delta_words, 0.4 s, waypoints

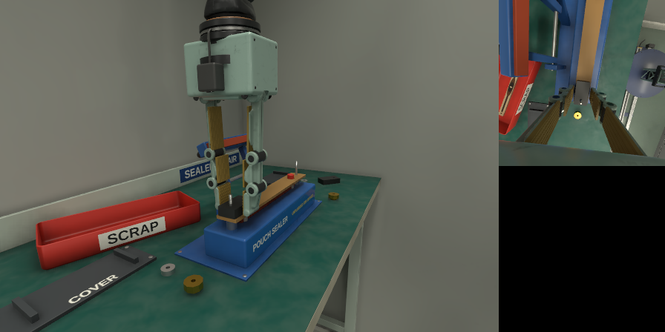R -26 152 427, 0 100 0, 85 0 -53, 44. Camera 257, -1 23 97, 100 3 0

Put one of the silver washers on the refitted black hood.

R up 5 tipaway 0 open 5
